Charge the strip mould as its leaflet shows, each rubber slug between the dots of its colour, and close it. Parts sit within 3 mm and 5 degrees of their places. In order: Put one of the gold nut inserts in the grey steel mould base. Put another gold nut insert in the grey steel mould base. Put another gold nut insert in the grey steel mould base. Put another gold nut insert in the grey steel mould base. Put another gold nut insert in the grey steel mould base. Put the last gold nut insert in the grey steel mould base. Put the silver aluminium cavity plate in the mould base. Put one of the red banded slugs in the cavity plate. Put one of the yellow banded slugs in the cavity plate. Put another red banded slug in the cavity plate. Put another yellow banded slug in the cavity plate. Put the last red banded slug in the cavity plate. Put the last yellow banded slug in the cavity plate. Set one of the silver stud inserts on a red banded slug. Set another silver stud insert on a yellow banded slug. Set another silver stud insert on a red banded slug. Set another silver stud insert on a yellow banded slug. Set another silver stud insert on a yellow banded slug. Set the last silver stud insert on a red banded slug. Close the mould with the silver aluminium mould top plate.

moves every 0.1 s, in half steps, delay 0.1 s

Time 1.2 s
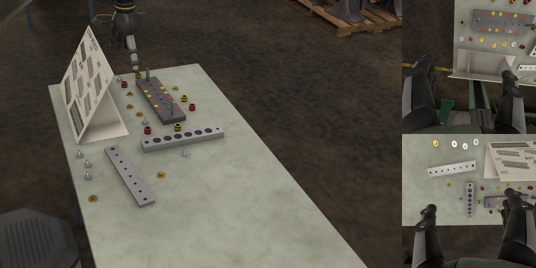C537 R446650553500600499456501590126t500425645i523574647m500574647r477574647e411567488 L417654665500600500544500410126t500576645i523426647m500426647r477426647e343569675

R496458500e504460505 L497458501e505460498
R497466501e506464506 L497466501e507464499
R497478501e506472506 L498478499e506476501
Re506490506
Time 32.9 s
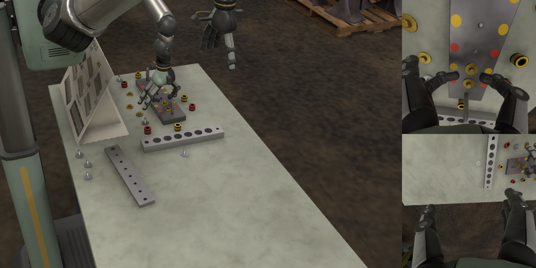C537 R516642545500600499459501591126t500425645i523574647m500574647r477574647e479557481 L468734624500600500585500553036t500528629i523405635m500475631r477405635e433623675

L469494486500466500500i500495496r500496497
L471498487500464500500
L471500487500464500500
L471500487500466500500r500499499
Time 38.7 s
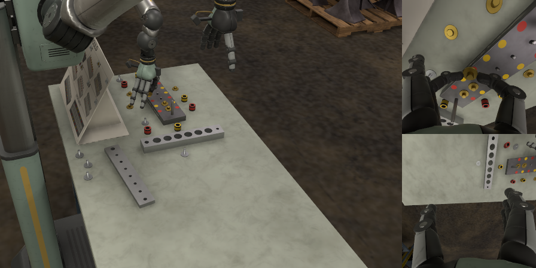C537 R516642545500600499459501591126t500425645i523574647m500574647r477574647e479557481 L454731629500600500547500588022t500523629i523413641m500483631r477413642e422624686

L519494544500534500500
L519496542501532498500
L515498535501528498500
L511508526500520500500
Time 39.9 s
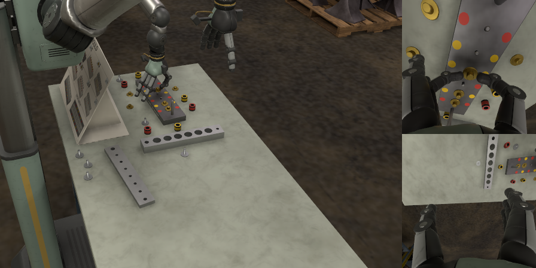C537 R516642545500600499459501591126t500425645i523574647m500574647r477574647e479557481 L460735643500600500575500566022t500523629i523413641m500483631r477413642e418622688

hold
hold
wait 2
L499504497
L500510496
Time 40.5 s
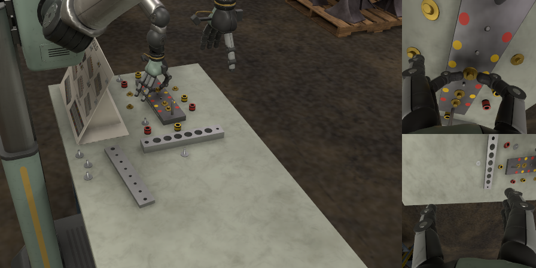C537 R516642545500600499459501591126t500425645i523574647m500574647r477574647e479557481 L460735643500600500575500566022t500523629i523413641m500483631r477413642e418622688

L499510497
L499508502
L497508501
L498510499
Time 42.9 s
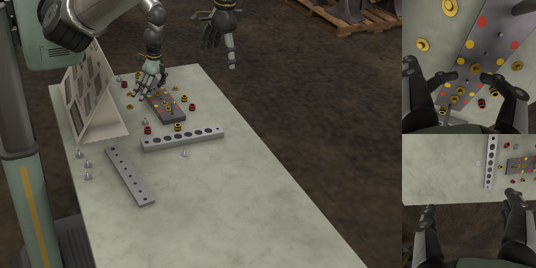C537 R516642545500600499459501591126t500425645i523574647m500574647r477574647e479557481 L457733640500600500561500579038t500529629i523404635m500474631r477402633e417622689

L476500485500462500500i500496496
L474500484500462500500t500499500
L473500483500464500500i500493494r500494494e497506501
L473500483500464500500
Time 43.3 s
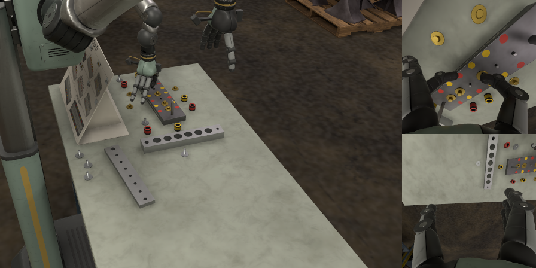C537 R516642545500600499459501591126t500425645i523574647m500574647r477574647e479557481 L452732637500600500535500594038t500529629i523403634m500474631r477402633e415625690

L474500484500462500500i500496496
L474500486500462500500r500496496
L473500483500462500500
L473498483500464500500
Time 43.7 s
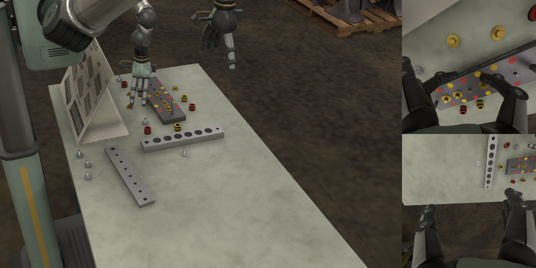C537 R516642545500600499459501591126t500425645i523574647m500574647r477574647e479557481 L446733633501600500507500600037t500528629i523398630m500474631r477401632e414627690

L473498483500464500500
L473500483500462500500
L473500483500462500500r500496496e502508496
L473500483499462502500e502506496
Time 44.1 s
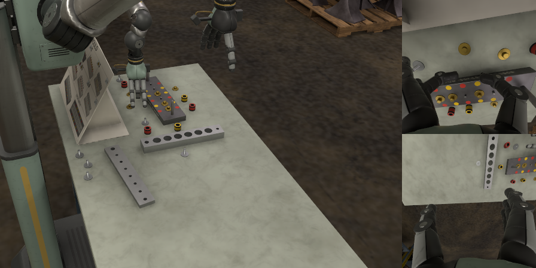C537 R516642545500600499459501591126t500425645i523574647m500574647r477574647e479557481 L440733630501600500478500598037t500528629i523398629m500474631r477402633e413630690

L473500483499464502500
L475500487500468500500
L481502490500474500500r500496496
L488506493500482500500
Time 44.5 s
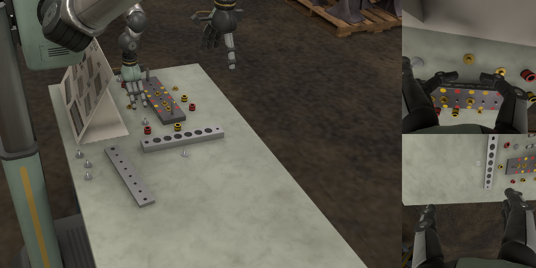C537 R516642545500600499459501591126t500425645i523574647m500574647r477574647e479557481 L435733626500600500453500588037t500528629i523398629m500474631r477402633e413632690

L493510496500488500500
L500512500
L502510501r500496496
L500506500r500494494
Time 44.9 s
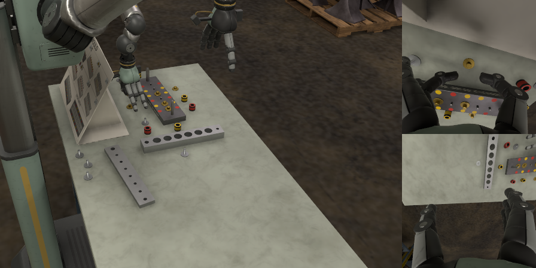C537 R516642545500600499459501591126t500425645i523574647m500574647r477574647e479557481 L434735626500600500444500583037t500528629i523398629m500474631r477402633e413634689

hold
Lr500496496
L497498501r500496496
L497502501
L498518499r500496496
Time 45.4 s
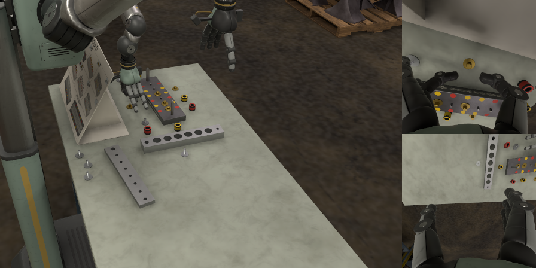C537 R516642545500600499459501591126t500425645i523574647m500574647r477574647e479557481 L434736626500600500444500583037t500528629i523398629m500474631r477401633e412635689

L496534498
L498540499
L498536499
L498524499r500496496
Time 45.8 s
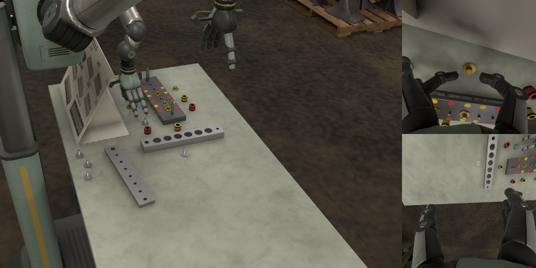C537 R516642545500600499459501591126t500425645i523574647m500574647r477574647e479557481 L434742626499600500444500583037t500528629i523398629m500474631r477402633e412638688

L498514499
hold
L497502501501500498500r500494495
hold
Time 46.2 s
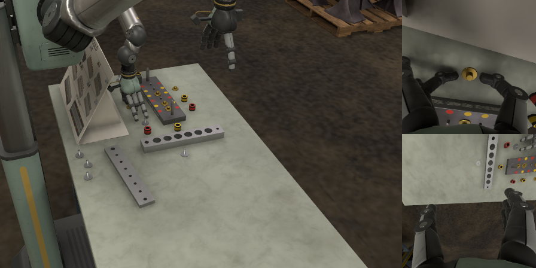C537 R516642545500600499459501591126t500425645i523574647m500574647r477574647e479557481 L434746625500600500444500583037t500528629i523398629m500474631r477401633e411641687

hold
L498500499t500499500m500502500r500498498
Lt500495500m500505500
Lt500492500m500508500
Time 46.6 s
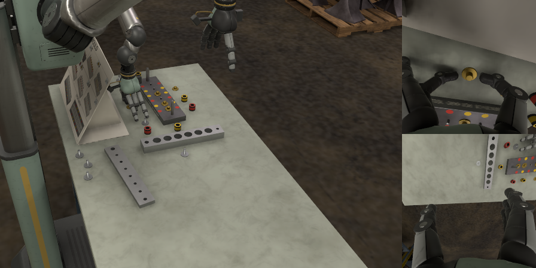C537 R516642545500600499459501591126t500425645i523574647m500574647r477574647e479557481 L434746625500600500445500583036t500528629i523398629m500474630r477397629e411641687

Lt500489500m500510500r500499499
Lt500491500m500510500
Lt500498500m500501500
Lt500503498i500501501m500503498r500499499
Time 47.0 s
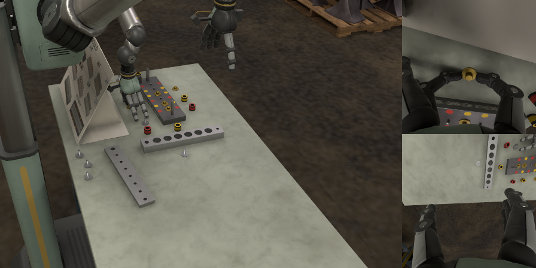C537 R516642545500600499459501591126t500425645i523574647m500574647r477574647e479557481 L434746626500600500445500583022t500521630i523398629m500481631r477399631e411641687

Lt500501497i500504504m500506496r500503502
Lt500501498i500506505m500505497r500506505
Lt500497499i500506505m500505499r500506505
Li500506505r500506505
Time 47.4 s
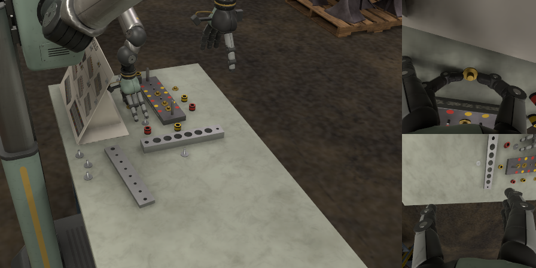C537 R516642545500600499459500591126t500425645i523574647m500574647r477574647e479557481 L434746625501600500445500583023t500523628i523400632m500483629r477402633e411641687

L496500503i500506505
Lt500496499i500506505m500505498r500506504
Li500506505m500506498
L496500503
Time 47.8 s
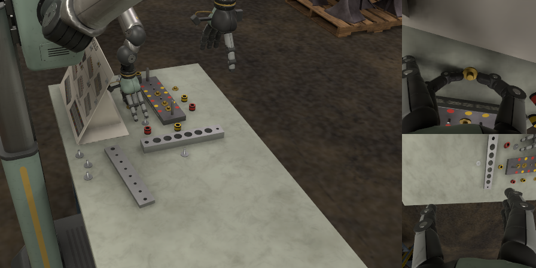C537 R516642545500600499459501591126t500425645i523574647m500574647r477574647e479557481 L434746625501600499445501583022t500522629i523403634m500483631r477404635e411641688

L496492503r500507505
L499482502e514486499
L502466501502504501500r500507504e518474500
L504452505502512501500
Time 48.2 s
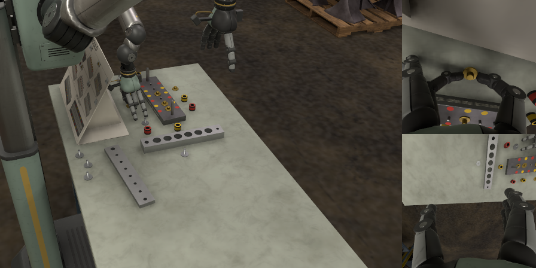C537 R516642545500600499459501591126t500425645i523574647m500574647r477574647e479557481 L434744626501600500444501583022t500522629i523407638m500483631r477409639e411639688

L509450514500522500500r500504502
L515460519500530500500r500505502
L517472523500536500500
L518484525500536500500
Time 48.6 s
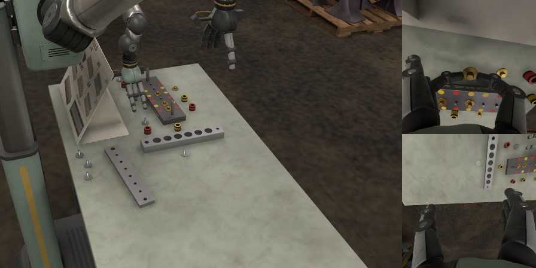C537 R516642545500600499459501591126t500425645i523574647m500574647r477574647e479557481 L437734628501600500458500591022t500522629i523408638m500483631r477415642e412632690

L518492525500536500500
L517494523502536501500
L517494523502536501500
L517496523500536500500
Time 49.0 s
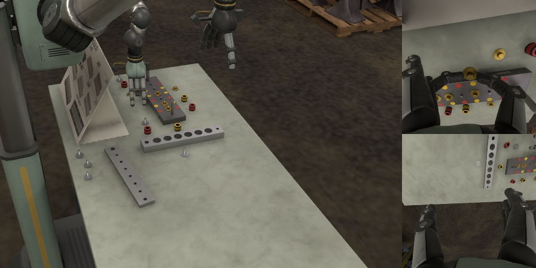C537 R516642545500600499459501591126t500425645i523574647m500574647r477574647e479557481 L441732633500600500485500599022t500522629i523408638m500483631r477418643e411628692

L516496522500534500500
L516496522500534500500
L517496523500536500500e499482506
L517496523501536498500e501484503
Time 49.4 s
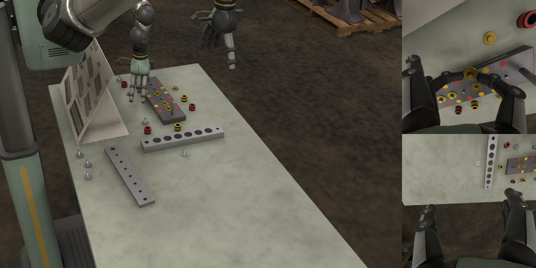C537 R516642545500600499459501591126t500425645i523574647m500574647r477574647e479557481 L445731638500600500512500599022t500522629i523408638m500483631r477418643e410626693

L516494525501536498500e502484501
L515494524500536500500
L516496522500536500500
L516496522500534500500
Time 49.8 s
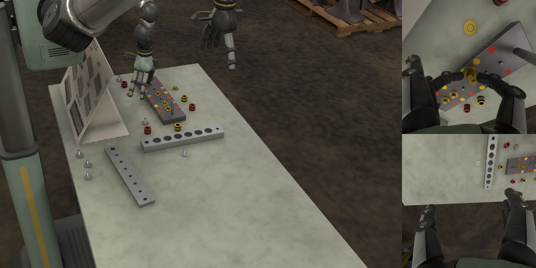C537 R516642545500600499459501591126t500425645i523574647m500574647r477574647e479557481 L449731644500600500539500592022t500522629i523408638m500483631r477418643e410622694

L515496524500534500500
L516496525500536500500
L516498522500534500500
L514502516501530498500
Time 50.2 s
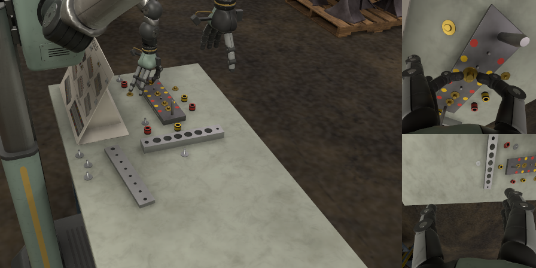C537 R516642545500600499459501591126t500425645i523574647m500574647r477574647e479557481 L453730649500600500562500578022t500522629i523408638m500483631r477418643e410620694

L510510512501522498500
L504516509500514500500
L500520504
L500518500
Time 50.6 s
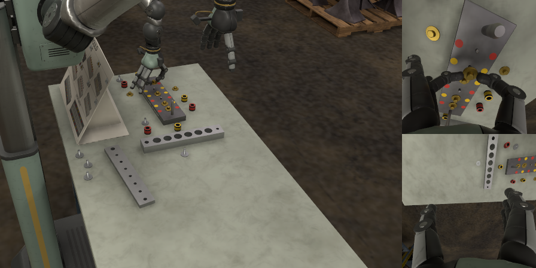C537 R516642545500600499459501591126t500425645i523574647m500574647r477574647e479557481 L456732652500600500574500567022t500522629i523408638m500483631r477418643e410620694

L498510499
hold
hold
hold
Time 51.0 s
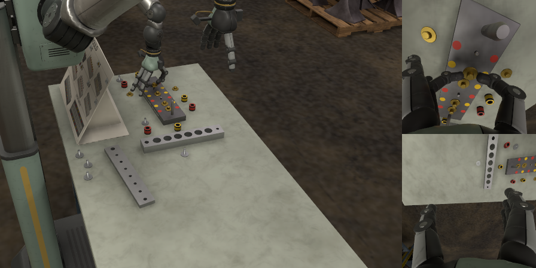C537 R516642545500600499459501591126t500425645i523574647m500574647r477574647e479557481 L456735652500600500575500566022t500522629i523408638m500483631r477418643e411622694

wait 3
L498498499500502500500
hold
L498502499
L498506495
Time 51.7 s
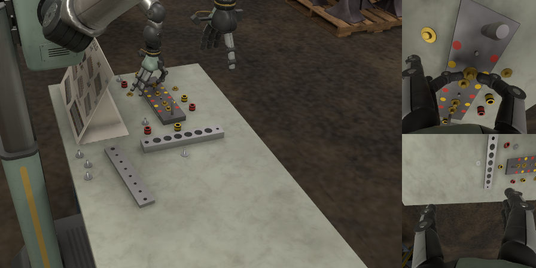C537 R516642545500600499459501591126t500425645i523574647m500574647r477574647e479557481 L456735652500600500575500566022t500522629i523408638m500483631r477418643e411621693

L499510493
L500510496
L498508499
L497508501
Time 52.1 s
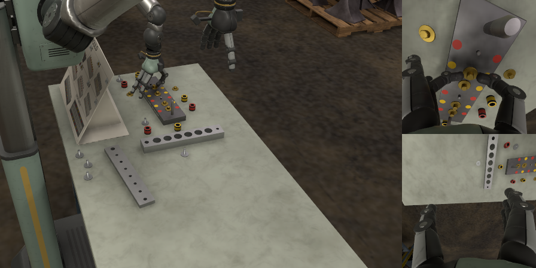C537 R516642545500600499459501591126t500425645i523574647m500574647r477574647e479557481 L456737651500600500576500566022t500522629i523408638m500483631r477418643e412623693

L498508499
L498510499
L498508499
hold
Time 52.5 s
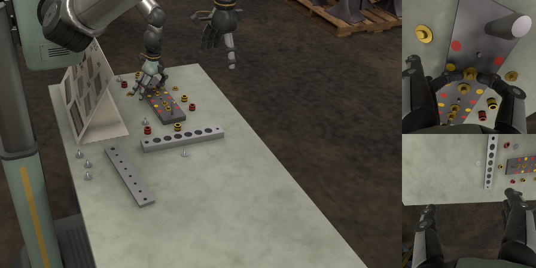C537 R516642545500600499459501591126t500425645i523574647m500574647r477574647e479557481 L456740651500600500575500566022t500522629i523408638m500483631r477418643e412624692

hold
L498500499t500498499m500504498
L498498499t500499500m500501500
Lt500501500m500499500
hold
Lt500502500m500498500
L497494501t500503500i500497498m500496500r500495498
L496480500t500505500i500493495m500493500r500487493e501484503
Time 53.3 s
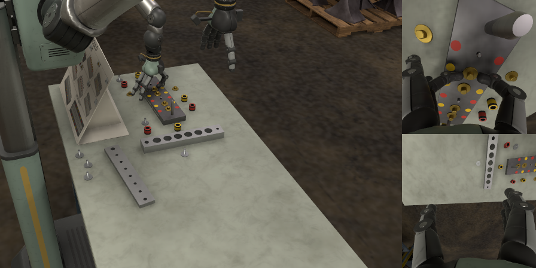C537 R516642545500600499459501591126t500425645i523574647m500574647r477574647e479557481 L456740651500600500575500566023t500523629i523408638m500483631r477418643e412624692

L493466496500496500500t500505500m500492500r500485491
L480466494500484500500t500503500i500493494r500488491
L467474489500472500500i500494494r500492493
L461484488500464500500i500496497r500494495
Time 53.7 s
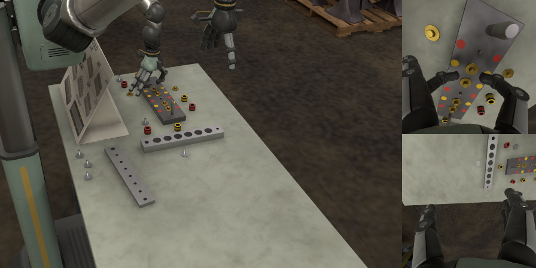C537 R516642545500600499459501591126t500425645i523574647m500574647r477574647e479557481 L454734651500600500572500569036t500528629i523403634m500475631r477404634e410621694

L456492488500462500500i500496496
L456496490500464500500
L458496489500464500500i500497497
L460498490500464500500
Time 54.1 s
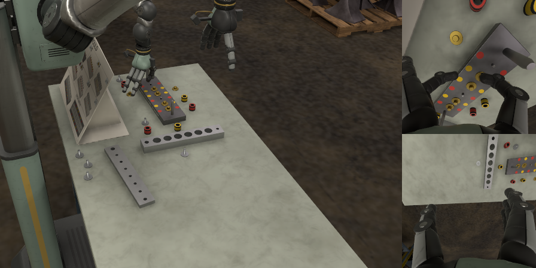C537 R516642545500600499459501591126t500425645i523574647m500574647r477574647e479557481 L445732648500600500550500586038t500528629i523399631m500473631r477397629e404622697

L458500494500464500500e480502508
L456502497500462500500
L458500503500464500500
L462502507500470500500
